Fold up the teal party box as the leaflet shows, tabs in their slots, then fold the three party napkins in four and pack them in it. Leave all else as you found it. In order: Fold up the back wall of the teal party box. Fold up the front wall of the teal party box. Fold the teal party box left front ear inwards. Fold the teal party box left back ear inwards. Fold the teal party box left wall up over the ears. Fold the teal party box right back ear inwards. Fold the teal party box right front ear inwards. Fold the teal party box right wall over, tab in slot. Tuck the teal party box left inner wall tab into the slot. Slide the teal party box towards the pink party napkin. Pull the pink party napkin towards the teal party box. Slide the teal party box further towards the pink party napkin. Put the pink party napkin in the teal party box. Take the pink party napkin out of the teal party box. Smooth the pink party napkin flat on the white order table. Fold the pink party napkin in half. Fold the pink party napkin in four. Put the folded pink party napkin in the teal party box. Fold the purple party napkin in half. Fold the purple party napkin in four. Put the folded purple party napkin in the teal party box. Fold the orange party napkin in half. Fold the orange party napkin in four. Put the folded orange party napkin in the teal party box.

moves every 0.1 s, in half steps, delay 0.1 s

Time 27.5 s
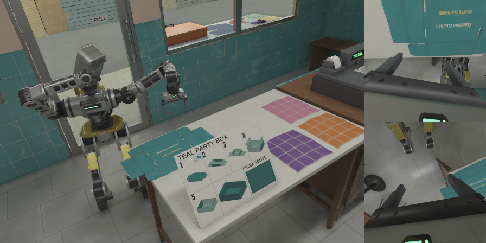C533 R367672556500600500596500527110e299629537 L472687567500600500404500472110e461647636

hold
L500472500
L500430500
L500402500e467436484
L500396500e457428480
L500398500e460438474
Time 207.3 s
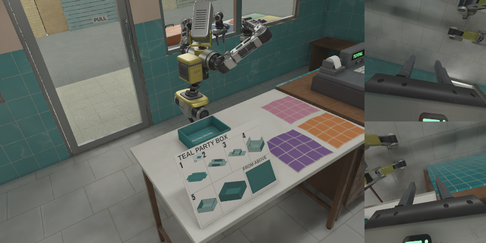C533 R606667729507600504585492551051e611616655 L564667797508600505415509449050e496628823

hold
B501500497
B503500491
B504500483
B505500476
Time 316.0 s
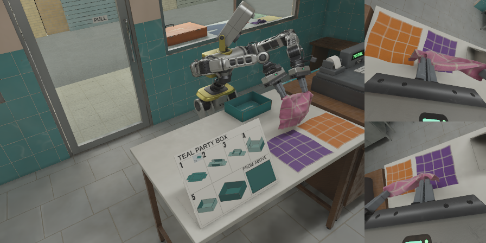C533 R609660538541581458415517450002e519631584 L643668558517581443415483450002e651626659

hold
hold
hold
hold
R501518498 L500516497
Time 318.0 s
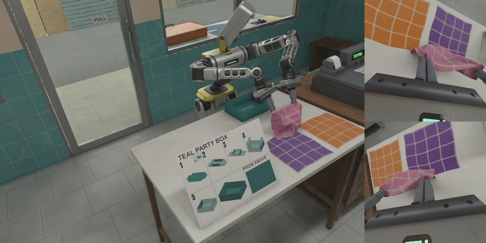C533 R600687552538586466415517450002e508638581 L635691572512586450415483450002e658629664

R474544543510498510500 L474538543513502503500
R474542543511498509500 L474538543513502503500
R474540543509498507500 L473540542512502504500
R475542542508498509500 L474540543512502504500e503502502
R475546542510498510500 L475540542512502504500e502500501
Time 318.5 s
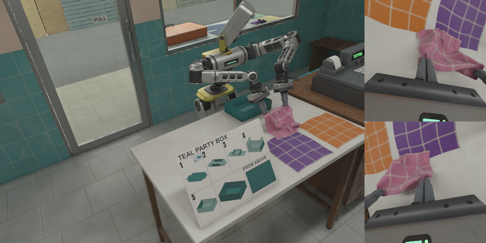C533 R593699564531591474415514450002e504641580 L628702584508591460415486450002e660631665

R477548540510498510500 L475540539512502504500
R475546539508498509500 L475544539514502505500
R475546539508498509500e498508499 L477542540513502503500
R477548540510498510500 L477542540513502503500
R478544538509498507500 L478540538512502504500
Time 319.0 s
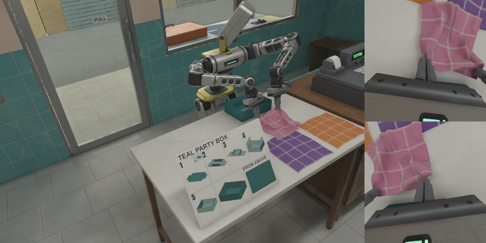C533 R587711575523596482414511449002e504644579 L621713595505596471414489450002e660633663

R482536529508500506500 L482532529510500503500
R486526522504500505500 L486520522
R490524520504500505500 L487516520504500501500
R491520518502500504513 L491514518504500501513
R493512512 L494508511
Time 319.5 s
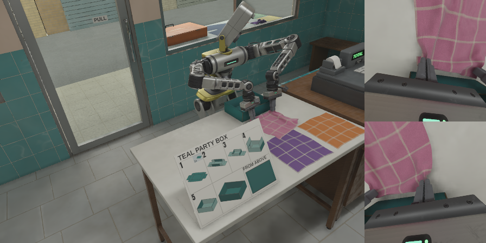C533 R583719581518597486414509450004e504647579 L617719602503597477414491449007e660636662

R496504505500500500526 L496502505500500500523
R499500502
R499496502 L499496502
R498482503 L498482503
R498468503 L498468503e498478509
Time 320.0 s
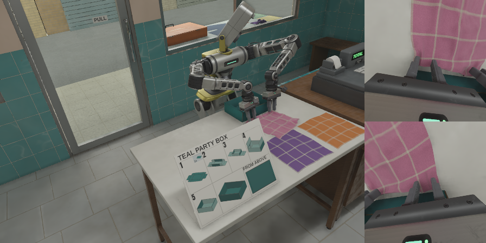C533 R582718582518597486414509450030e503646579 L617718602503597477414491449030e660635663

R498462503 L498462503e497476510
R498458503502498501522 L499460504503500500522e497478510
R500440500502498507500 L502440501507500498500e494474511
R502424497503498510500 L502424497510504497500e491470508
R502444494501486508500 L504444495510516497500e494482505
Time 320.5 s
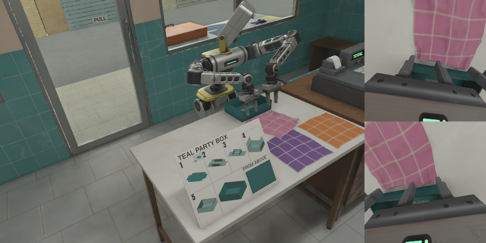C533 R582704582515598488414506449052e503639581 L617703603504598481414494450052e659628666

R501476488499472507500 L506476492507528498500
R501492486501466506500 L507492491504534498500
R503494487501466506500 L507494491504536498500
R501494488499466504500 L507494491504536498500
R501494488499466504500 L509494492502534497500
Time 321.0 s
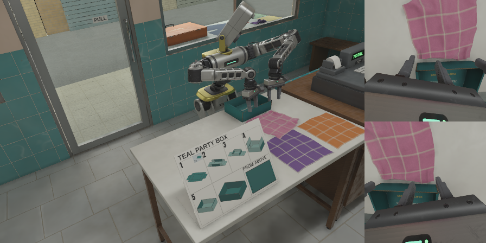C533 R582699579512599492433502426052e504639581 L618699601501599485403498478052e660629666

R500492487500466503500 L509492492502534497500
R501492488500466503500 L509492492504534498500
R500492487499466504500e504496501 L508492493504534498500e498502496
R500494487499466504500e507494501 L508494493504536498500e498500496
R500492487499466504500 L509492492504536498500
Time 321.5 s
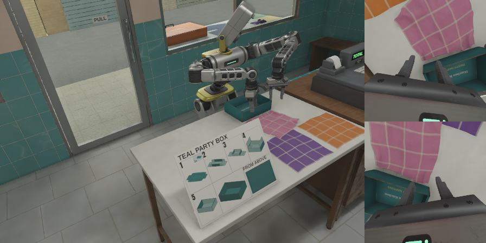C533 R582697576511599495459500409052e504639580 L621697599499599488401500510052e660631665

R501494488501466506500 L509492492504534498500
R501492488501466506500 L509492492502534497500
R500492487499466504500 L508494493502536497500
R500492487499466504500 L508494493504536498500
R501494486499466504500 L507492491504534498500
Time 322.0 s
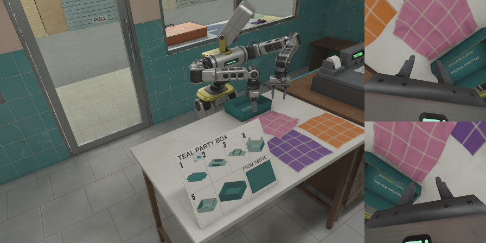C533 R582695572507600498491499400052e506639580 L623695597498600492409501542052e660633663

R501494486499466504500 L509492492504534498500
R500492487500464503500 L509492492502536497500e493500492
R500492487500466503500 L509492492502536497500e492496494
R500492487499466504500 L509492492504534498500
R501492488501466506500 L509492492504534498500
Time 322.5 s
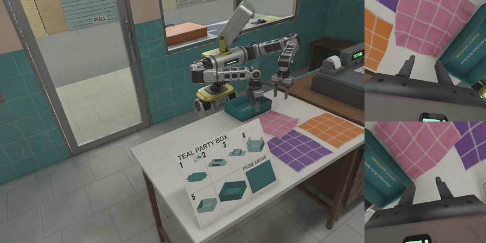C533 R582693569504600500523499403052e509640580 L626693594498600497428501569052e658634661

R500492487501466506500 L509492492502536497500
R500492487499466504500 L511492493504536495500
R500492487499468504500 L509494495504532498500
R501496493500480503500 L504496495503520500500
hold
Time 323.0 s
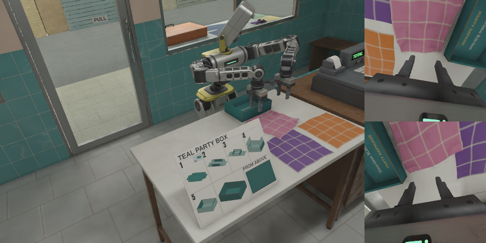C533 R582691566500600501549501413052e512640580 L628691592500600500451500587052e656635659

R500500500 L500500500
hold
hold
hold
R518532493498494499500 L504530495500494500500
R533562487500488500500 L509562492500488500500e502522491
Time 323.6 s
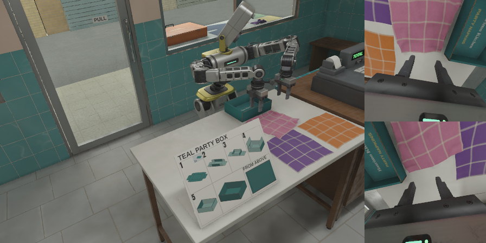C533 R583692566500600500550500413052e513641580 L628692592500600500450500587052e657636658

R541576483500486500500 L511576489500484500500
R542572485500486500500 L510572490500484500500
R539572485500486500500 L507572491500486500500
R538572487500486500500 L510572490500488500500
R523568490 L506568492498492499500
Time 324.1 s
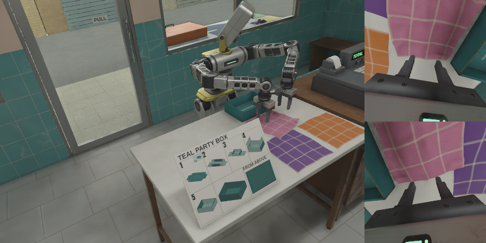C533 R593712561499600501561501421052e526652580 L630712590500600501439499579052e657646655

R507560498498498499500 L502560497e498522493
R500544500 L499544502
R499528502 L499526502
L500512500
R500504500
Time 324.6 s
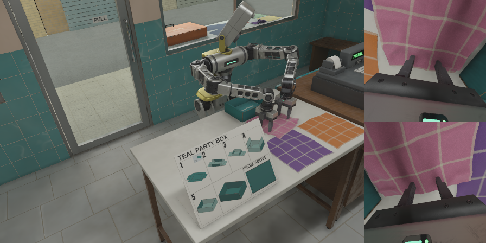C533 R595724561500600500562500422052e527657580 L631724589500600500437500578052e656650654

R500504500
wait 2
L500502500
R500504500500500500492 L500502500500500500492
hold
R500504500502500501492 L500502500500500500493
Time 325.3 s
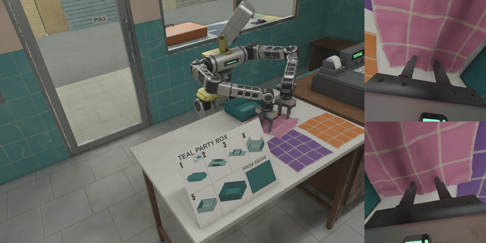C533 R596724561500600500562500422044e527657580 L631724589500600500437500578044e656650654

hold
hold
L501502498
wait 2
L500502500500500500503
hold
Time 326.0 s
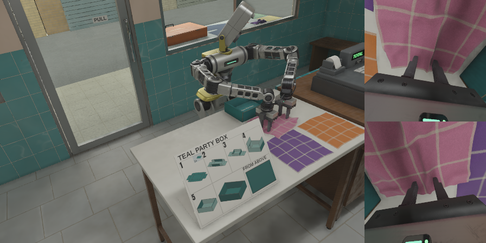C533 R596724561500600500562500422039e527657580 L631724589500600500437500578040e656650654

L500502500500500500497
hold
hold
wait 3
L501502498500500500503
hold
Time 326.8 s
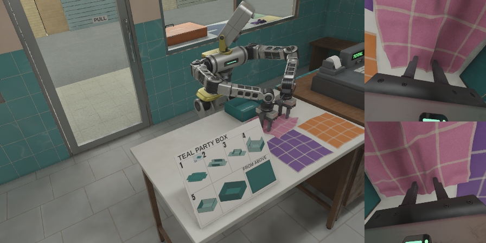C533 R596724561500600500562500422039e527657580 L631724589500600500437500578040e656650654

hold
L500502500500500500497
hold
hold
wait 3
L500502500500500500503
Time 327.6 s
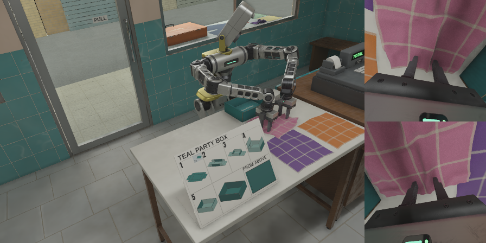C533 R596724561500600500562500422039e527657580 L631724589500600500437500578037e656650654

hold
hold
L501502498500500500497
hold
hold
hold
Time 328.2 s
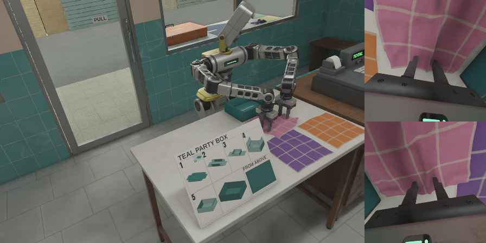C533 R596724561500600500562500422039e527657580 L631724589500600500437500578037e656650654

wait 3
L500502500500500500503
hold
hold
L501502498500500500497
hold
hold
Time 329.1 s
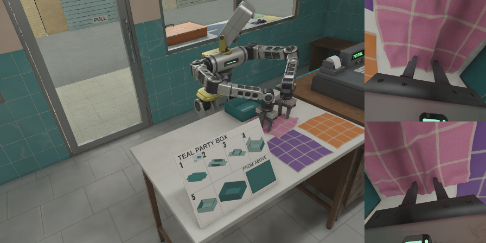C533 R596724561500600500562500422039e527657580 L631724589500600500437500578037e656650654

hold
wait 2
L500502500500500500503
hold
L500502500500500500497
hold
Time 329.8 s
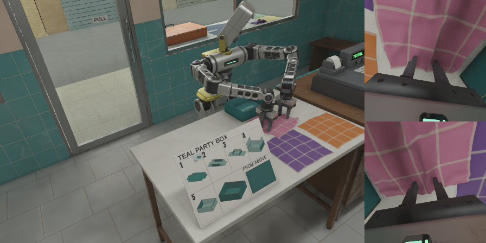C533 R596724561500600500562500422039e527657580 L631724589500600500437500578038e656650654

hold
hold
R500504500500500500492 L501502498500500500492
hold
R497504500500500500493 L500502500500500500496
hold
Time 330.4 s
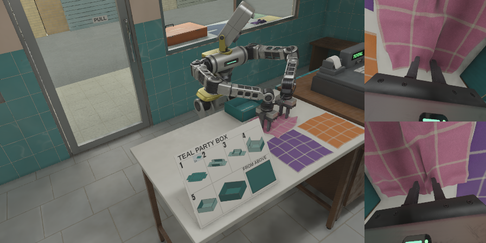C533 R596724561500600500563500422025e527657580 L631724589500600500437500578025e656650654

hold
R500504500502500501492 L500502500500500500492
hold
R500504500500500500495 L501502498500500500494
hold
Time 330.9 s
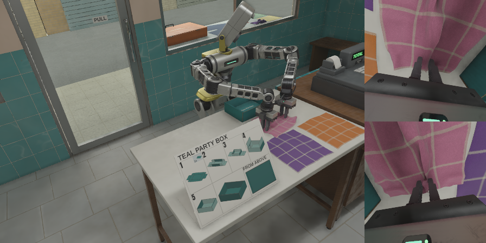C533 R596724561500600500563500422012e527657580 L631724589500600500437500578012e656650654

hold
R500504500502500501495 L500502500499500502496
hold
R499504502500500500497 L500502500500500500497
hold
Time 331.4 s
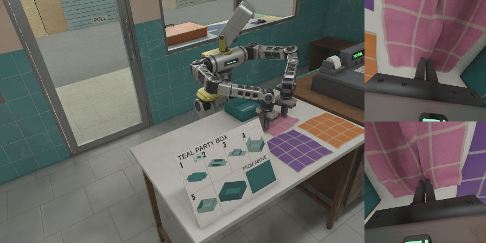C533 R596724561500600500563500422002e527657580 L631724589500600500437500578002e657650654

hold
hold
hold
R498494499 L498492499
R498484499e500486500 L500482500
R500476500e502478501 L500474500
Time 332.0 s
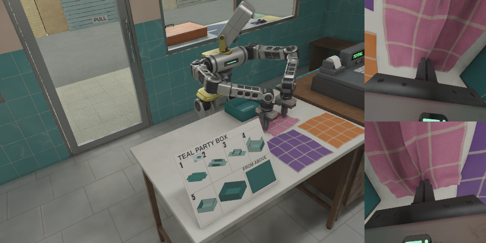C533 R595723561500600500563500422002e527656580 L631723589500600500437500578002e657649654

R500472500e499480502 L500470500
R501460498498500499500e494480501 L501460498498500499500
R502442497497500498500e492472501 L504444495497500498500
R501438498495500496500 L502440497495500496500
R502440497495500496500 L502440497495500496500
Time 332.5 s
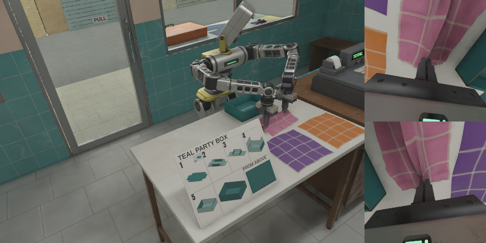C533 R596712560502600498563498422002e525649580 L631711589501600498437502578002e657643656

R502440497495500496500 L502440497496500495500
R501442496495500496500 L502440494495500496500e494462508
R500450490494504495500 L504450485494504495500e492470504
R501460486492508494500 L508462476491508493500
R502466484491510493500 L509468472491510493500
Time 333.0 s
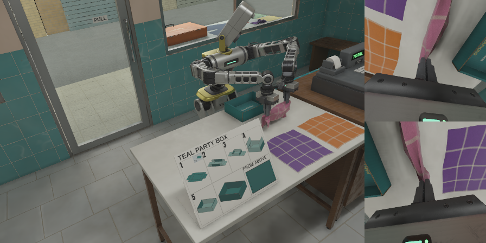C533 R596697559506600493561491421002e523642581 L632696586505600493439509579002e655636657

R502466481491510493500 L510466470491510493500
R501466483491508493500 L509464472489510491500
R502468481491508493500 L510468470489510491500
R504480478489508494500 L512480469491508493500
R509494472491506495500 L514494465491504495500
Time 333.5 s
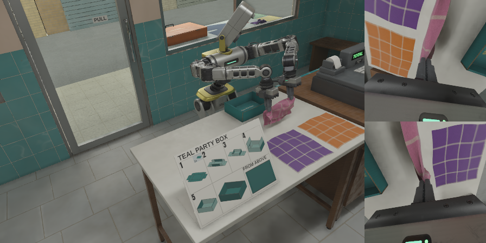C533 R597688554511598483553480418002e521638581 L635688578511598482448521583002e653634655

R510502470492504494500 L515502464491504495500
R511502473492504494500 L514502465492504497500
R505500484 L509500479495504496500
R502500494
L500500500
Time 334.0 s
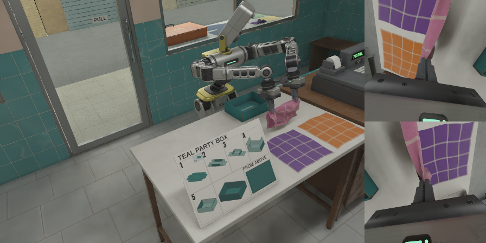C533 R599688548514596477549473417002e522639582 L638688571514596476451527583002e651635653

hold
hold
hold
hold
hold
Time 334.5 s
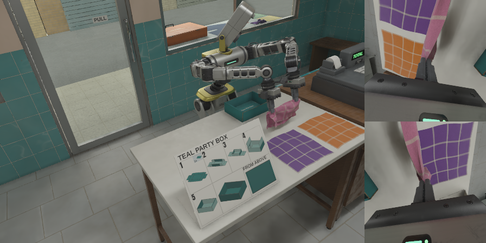C533 R599688548514596477549473417002e522639581 L638688571514596476451528583002e651635653

hold
hold
hold
hold
hold
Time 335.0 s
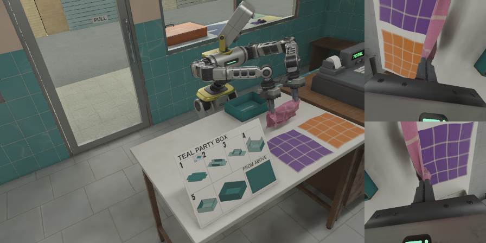C533 R599688548514596477549473417002e522639582 L638688571514596476451528583002e651635653

hold
hold
hold
hold
R501514498 L500512500e498498499
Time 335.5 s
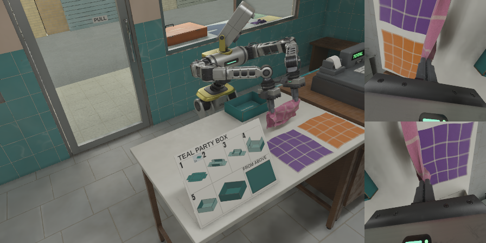C533 R599688548514596477549473417002e522639582 L638688571514596476451528583002e651635653

R501526498 L501526498
R501532498 L501532498
R500530500 L500532500
R495526509 L495526509
R489522517 L489522517
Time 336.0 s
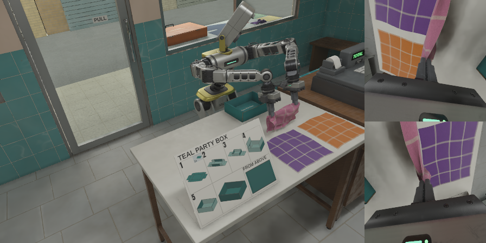C533 R599694548514596477549473417002e521642581 L638694571514596476451528583002e652638653

R487518520 L487518520
R487520523 L487520523
R485522526 L486522525
R484524528 L484524528
R481524528 L481524531e510496510
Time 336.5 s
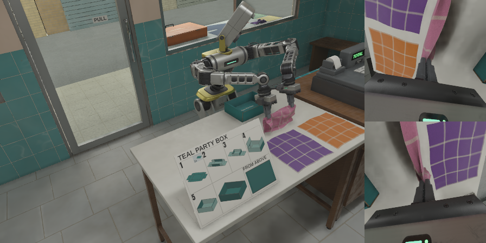C533 R595700554514596477549473417002e516644580 L634700577514596476451528583002e655638656

R482526529 L481526531502500501500
R481528531 L481528531
R481530531503502502500 L484532531503500502500
R481530531 L484530531
R481532531503500502500 L481530531503500502500
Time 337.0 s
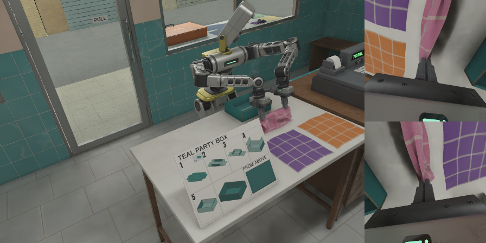C533 R590708562513597478549474417002e511646579 L629708585513596477451526583002e658639659

R481532531 L481532531
R482530529503500502500 L482532529504500501500
R485526526 L484526528e500502500
R486522522503500502500e493502499 L486520522503500502500e498500499
R487518520e493502499 L487518520
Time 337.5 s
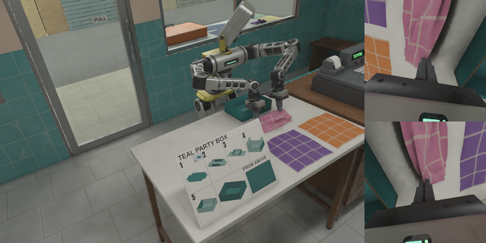C533 R586716570512597480549477416002e508648578 L625715593512597480451523584002e659641659

R490518520502500501500e493502499 L488520521503500502500
R488520521504500501500 L488520521
R488516519504500501511 L488518519503500500511
R492510514502500501500 L493510512
R496504505500500500513 L496504505502500501522
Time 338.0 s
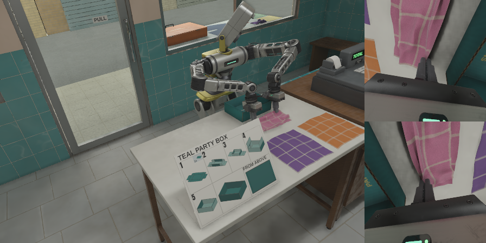C533 R582720575511598483550480416013e507650578 L621720598511598482450521584013e660642660

R499502502 L499500502
R499500502 L499500502
R498498503 L498498503
R498498506 L499498504
R494496511 L494496511
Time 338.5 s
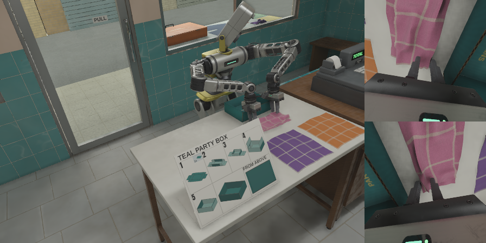C533 R582720576511598483550480416026e506650578 L621720599510598482450520584026e660642660

R489494517 L489494517
R487494520 L487494520
R488490519 L490490520
R494470511503500502500 L493470512503500502500
R499446504506500505500 L496448505506500505500
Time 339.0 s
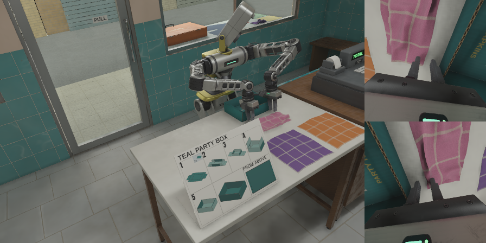C533 R579718581511598483550480416026e504648579 L618718604510598483450520584026e661640662

R500436500508500506500 L500436500508500503500
R500440500508502506503 L501438498508498503503e495470509
R505460494506514502500 L502458497504486505500e497476508
R510482487504528501500 L504480495498472506500
R511492483504534501500 L506490495496466505500
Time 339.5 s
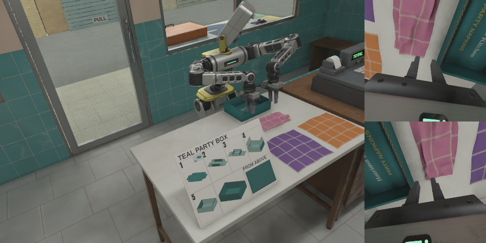C533 R580704580506599488544487411029e505642580 L619704604507599488444514581029e661634664

R513494483503534500504 L506492495495466504503
R512492484503534500500 L506490495494466505500
R512492484503534500500 L505490496495466506500
R511492483503536500500 L505490494496466505500
R511494483503536500504e518488503 L505490494495466504505
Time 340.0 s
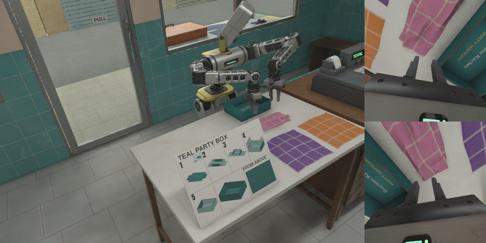C533 R583702575503599490513490401033e510642580 L620702602506599485420514558032e661633665

R512494484504534501500e518490503 L506490495495466504500
R512492484503534500500 L507490498496466505500
R512492484503534500500 L506492495496468505500e498488503
R511492483503534500505 L505490494494468505504
R511494486504534501500 L505490494494466505500
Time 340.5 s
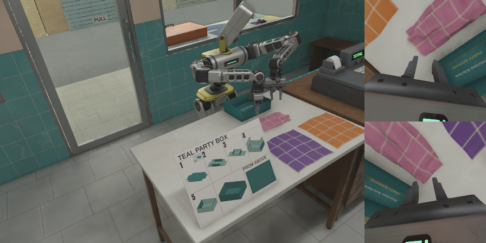C533 R586700571500600493480493402042e515640580 L622699601508598483405512530041e661631666

R511494486504534501500 L506490495496466505500
R512492484503534500500 L506490495496466505500
R512492484503534500504 L505490496495466504504
R512492484503534500500 L506490495495466504500
R512492484503534500500 L506490495495466504500
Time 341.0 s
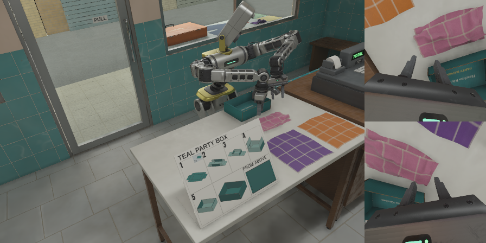C533 R589698567498600497450497413046e520640581 L623696599509598481400509497045e661629667

R512492484503534500500 L506490495495466506500e496488505
R512492484503534500504 L506490495495468506505
R512494484503534500500 L506490495495468504500
R512494484504534501500 L505490496495466504500
R512492484504534501500 L505490496496466505500
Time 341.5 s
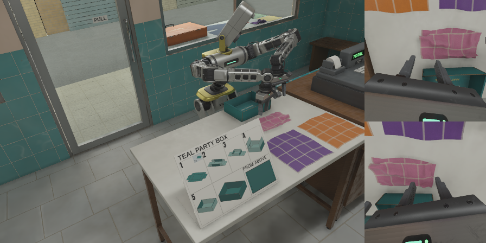C533 R593696562498600501425499434050e525640582 L625693598511597480406504466050e660627668

R511492486503532500500 L508490496496468505500
R509496492500520500500 L505494496498480503500
R502498497500508500503 L501498498499494502503
hold
hold
